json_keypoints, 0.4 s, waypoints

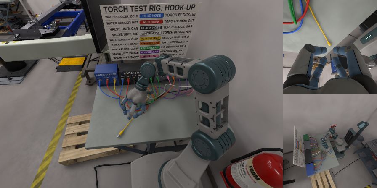R 369 179 130, -34 38 -86, -89 16 43, 33, tips 0 -26 157, 26 0 158, 0 26 158, -26 0 157. Base. Head -6 49. Camera 18 155 688, 66 -7 -75, -10 -100 0
{"arm": {"points": [409.8, 133.3, 232.6, 392.2, 175.3, 118.4, 345.2, 183.6, 140.9], "thumb": [0.0, -25.9, 157.3], "index": [26.5, 0.0, 157.5], "middle": [0.0, 25.9, 157.7], "ring": [-26.0, 0.0, 157.5]}, "base": [0.0, 0.0, 0.000], "head": [-0.100, 0.849]}

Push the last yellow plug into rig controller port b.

{"arm": {"points": [372.8, 199.6, 174.2, 332.0, 254.8, 72.3, 287.4, 242.7, 97.2], "thumb": [0.0, -26.5, 156.9], "index": [26.5, 0.0, 157.6], "middle": [0.0, 25.9, 157.8], "ring": [-25.6, 0.0, 156.9]}, "head": [-0.101, 0.849]}
